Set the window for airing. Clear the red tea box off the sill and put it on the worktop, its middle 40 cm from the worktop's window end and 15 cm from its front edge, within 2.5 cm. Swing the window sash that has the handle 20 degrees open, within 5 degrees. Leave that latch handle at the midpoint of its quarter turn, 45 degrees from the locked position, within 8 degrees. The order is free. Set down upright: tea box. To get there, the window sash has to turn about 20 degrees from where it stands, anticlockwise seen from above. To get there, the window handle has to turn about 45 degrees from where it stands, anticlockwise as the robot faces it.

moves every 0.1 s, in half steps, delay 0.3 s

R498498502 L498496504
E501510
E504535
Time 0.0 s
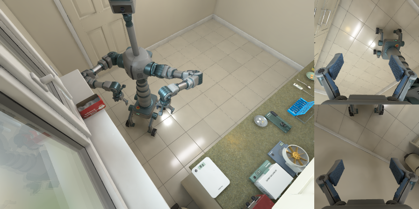C559 R416788427500600501594500465096e343746457 L506750387499600500407499536096e562721437

R500496504 E507565
E509586
E509586
E506564
hold
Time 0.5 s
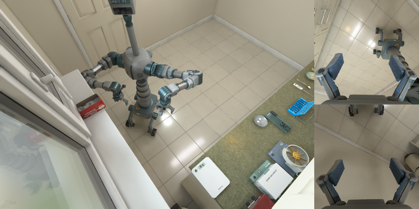C559 R416788427500600501594500465096e343746457 L506750387499600500407499536096e562721437

hold
hold
hold
hold
hold
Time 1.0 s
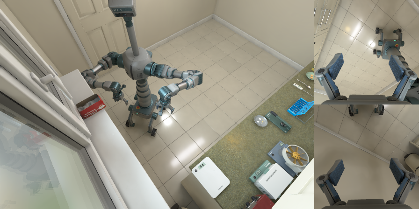C559 R416788427500600501594500465096e343746457 L506750387499600500407499536096e562721437

hold
B499503493
B497509477
B494517460
B492522449
B492523445
L508500499 B493520452
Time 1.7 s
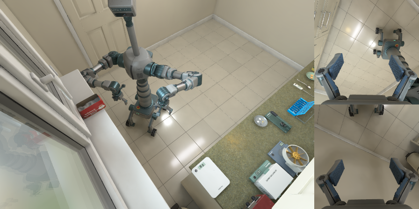C559 R413788429500600501591500459096e344746463 L501749384500600500409500542096e561722430

B495513467
B498505485
hold
hold
hold
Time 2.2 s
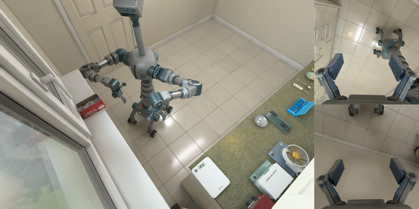C559 R413788434500600501585501447096e347746478 L493750376499600501416499554096e557722415

hold
hold
R504498499500504500500 L502498500 B500500500
R502498502500520500500 L490498502498502502500
R499498504500540500500 L474496505494504503500e488500490
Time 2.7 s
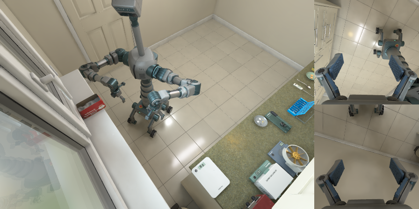C559 R410788435500600501585500447096e346746479 L490750377500600500416500554096e556721415

R497496505500564500500 L451494507491506508500e481500485
R498496502500584500500 L430492509488510510500
R498498502500600500500 L410490509485512515500
R498498502498606500500 L398490509481514518500
R499496504498610500500e501480504 L394492510481514518500
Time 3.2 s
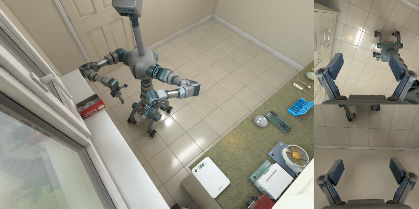C559 R411788434500600501553501415096e346744479 L482749377495600495419499558096e553720413

R499496504500610500500 L394490512481516518500
R498496502500612500500 L394490512479516518500e453476489
R500498502500610500500 L394492510479516520500e451478489
R500496502500610500500 L394490510481516520500e449480489
R501498504500610500500 L394490510481514520500e445484488
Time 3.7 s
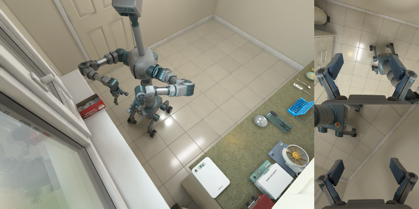C559 R411788435500600501456501410096e346739480 L454748379479596480427498569096e541714409

R499498504498604500500 L404490510483514517500e449488489
R498496502498592500460 L418490509485512515500e455490490
R498488500496556501460 L444492507488508510500
R495476497493524503460 L464494505491506508500
R492462491485510507500 L484496503
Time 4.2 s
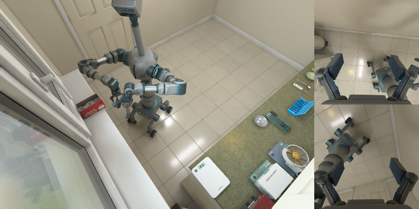C559 R411788435500600501403500477096e346735481 L430747381463588470436499577096e530709407

R488446488479510508500
R483432485474514511500
R480424481470516514500
R480420481470516516500 L499496504
R480422481470514514500e511450524
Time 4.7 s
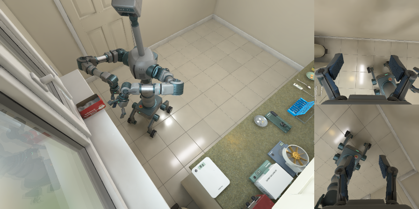C559 R408779432494599489400494500055e347729484 L424746381458585468439500579096e525708406

R480422481468514514500
R478420482468516514500
R478420482470516514500
R478420482470516516500
R480420481468516516500
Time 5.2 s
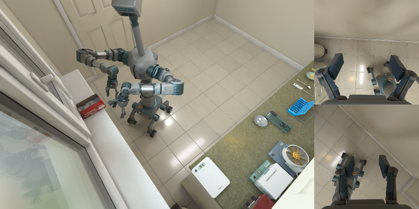C559 R403759426478591464403484518055e349715490 L424746381458585468439500579096e525708406

R480420481468516514500
R479420484470516514500
R479422484470516514500
R479420484468516516500
R481420483468516516500e525470512
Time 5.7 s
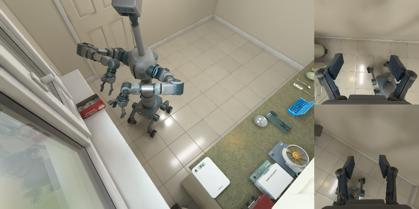C559 R398738420460573445410480538055e354705495 L424746381458585468439500579096e525708406

R481420483468516516500e527472511
R479420484468516514500e526476507
R479418484468516514500
R479420484470516516500
R479420486468516516500
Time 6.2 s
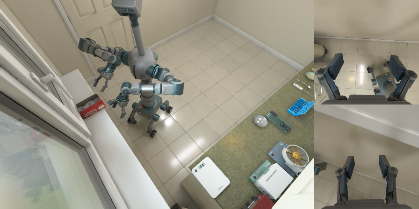C559 R392717415443550435420481556055e360697499 L424746381458585468439500579096e525709406

R481420485468516514500
R479418486468516514500
R479420488468514516500
R482428489472514515500
R486438490476512513500
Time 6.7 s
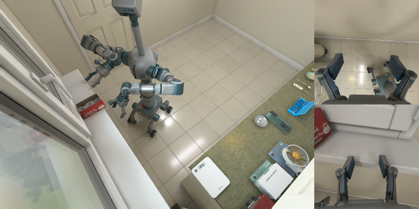C559 R387696409428523435431490572055e367692499 L424746381458585468439500579096e525708406

R489454494481508508500
R493470497489504506500e514494497
R496484501494502503500
hold
hold
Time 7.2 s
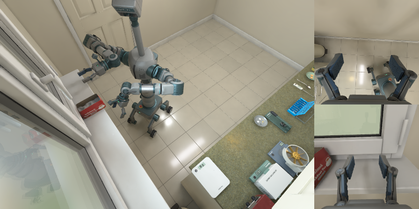C559 R383681406420502440440499580055e373689498 L424746381458585468439500579096e525708406

hold
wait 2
R499496506 L499494504
R498496509 L499492506
hold
hold
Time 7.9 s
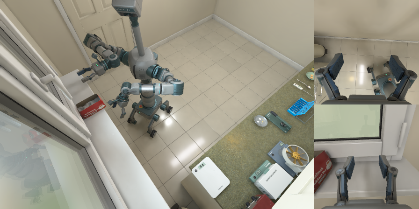C559 R383680405420500441441500580055e374688498 L424746381458585468439500579096e525708406

hold
hold
R501492504 L501494504
R501484506e496498491 L499484504e497508486
R501474508e494490489 L499472504e496510480
R499466506e494480489 L501466504e494500481
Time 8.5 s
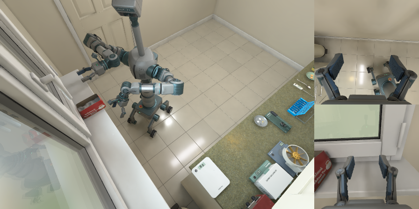C559 R383679406420500441441500580055e374688499 L424745382458585468439500579096e525708407

R499458506e496474491 L501460504e495490485
R499450506498500500500e499468492 L499450504e493484487
R499444504e500468492 L499444504e491482487
R498448502e502468491 L499448504e492480491
R498454502e501468494 L498454502e493478493
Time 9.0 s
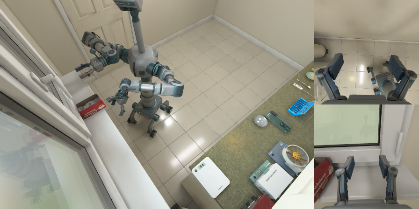C559 R383671407420500441441500580055e373684498 L424737382458585467439500579096e525708403

R499458504e501468494 L498458502e495476493
R499460504e499466494 L499460504e495476495
R499458504e499466492 L499458504e495474495
R499456504e500466492 L499456504e495472495
R499456504e501464494 L498456502e495472495
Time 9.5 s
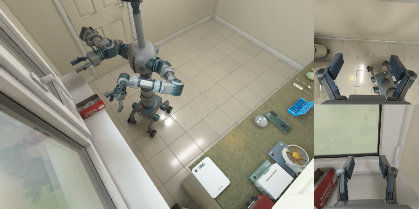C559 R383658406420500441441500580055e373672497 L424723382458585468439500579096e523700401

R498456502e501464494 L498456502e493474495
R498456502e500466492 L498456502e495474495
R499460504e499468492 L499460504e495474495
R499458504e499466494 L499456504e495474495
R499456504e499464494 L499456504e495472495
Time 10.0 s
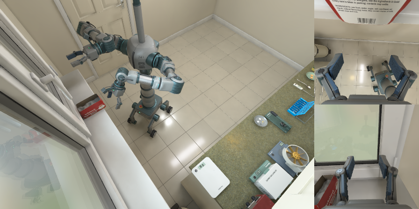C559 R383646406420499441441500580055e373662496 L424712382458585468439500579096e522692400

R499456504e499466492 L499456504e495472495
R499456504e499466492 L499456504e493472495
R499456504e500466492 L498456502e493474493
R499458504e500466492 L498456502e493474493
R498458502e499466492 L499458504e493474495
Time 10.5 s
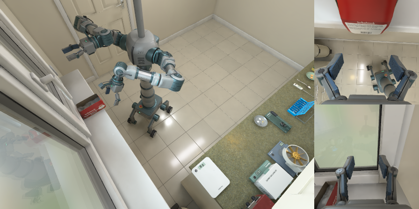C559 R383637406420499441441500580055e373654496 L424702382458585468439500579096e521685399

R499458504e499466492 L499458504e493474493
R499456504500500500500e499464492 L499456504e493474493
R499454504e499464492 L501454504e491474494
R499456504e498466490 L499456504e491476494
R499460504e496468491 L499458504e491478494
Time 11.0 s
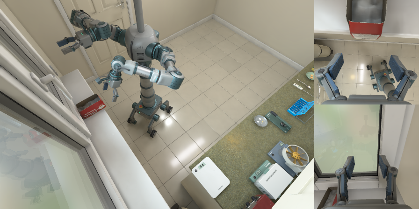C559 R383625406420500441441500580055e372642495 L424691381458585468439500579096e519676398

R499466504e496470489 L499464504e492482491
R499474504e494478489 L499474504e492492491
R499482504e496490491 L498484502e491504494
R499492504e499502492 Le491510496
hold
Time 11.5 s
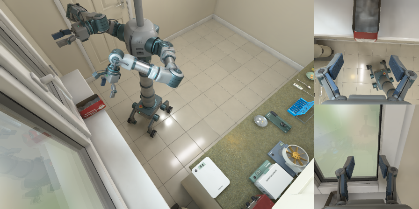C559 R383616406420500441441500580055e371634493 L424682382458585468439500579096e518671396

hold
hold
hold
L489500496
L477506486
L460516471
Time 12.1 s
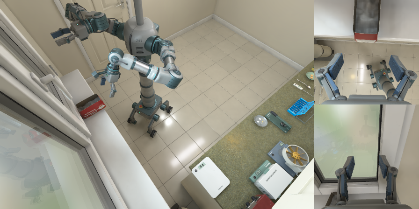C559 R383615406420500441441500580055e371633492 L424681381458585467439500579096e517672396

L445522458500502500500
L443524456
L448526463
L456524470
L463522477
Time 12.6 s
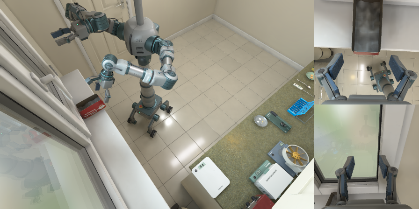C559 R383615406420500441441500580055e371633492 L414685373458585469440500580096e510673395

L475516484
L484508493
L493502497
hold
hold
